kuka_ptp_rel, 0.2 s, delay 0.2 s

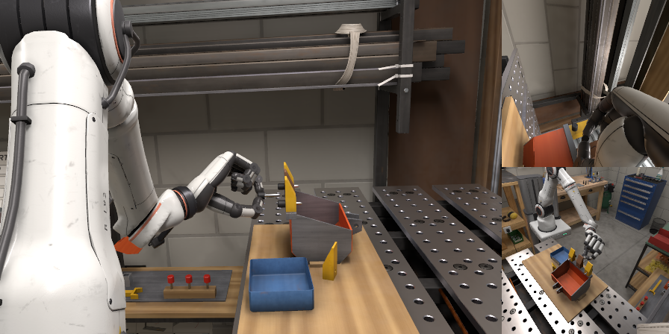R joints -18 22 119 -146 86 80, 715 -50 1091, 41 -83 -38, 76 9 64, 1, tips 25 50 154, 26 81 157, 9 62 92, -14 58 82, -30 58 74. Torso joints 513. Base. Camera -135 -185 1373, 95 18 -24, 18 -98 -5

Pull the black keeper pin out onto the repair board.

GRIP(0.0)
